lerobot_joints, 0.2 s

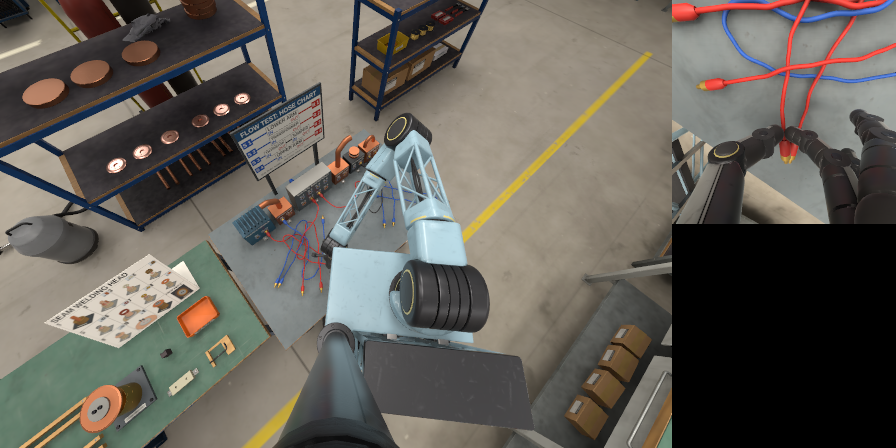R joints 0 95 36 133 -137 58 152, 242 238 67, 0 0 -100, 100 -4 0, 0, tips 0 -12 176, 30 94 176, 0 11 179, -30 95 176. Torso joints 903. Base. Head 5 68. Camera -3 209 1180, 38 4 -92, 10 -100 0
{"j1.pos": -0.4, "j2.pos": 95.1, "j3.pos": 35.6, "j4.pos": 133.3, "j5.pos": -136.7, "j6.pos": 58.3, "j7.pos": 152.4, "grip.pos": 0, "thumb_x.pos": 0.0, "thumb_y.pos": -12.4, "thumb_z.pos": 176.3, "index_x.pos": 30.3, "index_y.pos": 94.5, "index_z.pos": 176.3, "middle_x.pos": 0.0, "middle_y.pos": 10.8, "middle_z.pos": 179.1, "ring_x.pos": -30.3, "ring_y.pos": 94.6, "ring_z.pos": 176.3, "t1.pos": 903.3, "forward.pos": 0.0, "left.pos": 0.0, "turn_left.pos": 0.0, "pan.pos": 5.5, "tilt.pos": 67.5}

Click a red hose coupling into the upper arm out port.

{"j1.pos": -0.6, "j2.pos": 94.1, "j3.pos": 36.5, "j4.pos": 133.3, "j5.pos": -135.2, "j6.pos": 57.8, "j7.pos": 151.8, "grip.pos": 0, "thumb_x.pos": 0.0, "thumb_y.pos": 10.2, "thumb_z.pos": 164.8, "index_x.pos": 30.3, "index_y.pos": 94.9, "index_z.pos": 176.7, "middle_x.pos": 0.0, "middle_y.pos": -23.6, "middle_z.pos": 159.7, "ring_x.pos": -30.3, "ring_y.pos": 94.6, "ring_z.pos": 176.1, "t1.pos": 903.5, "forward.pos": 0.1, "left.pos": 0.0, "turn_left.pos": 0.0, "pan.pos": 5.3, "tilt.pos": 67.5}
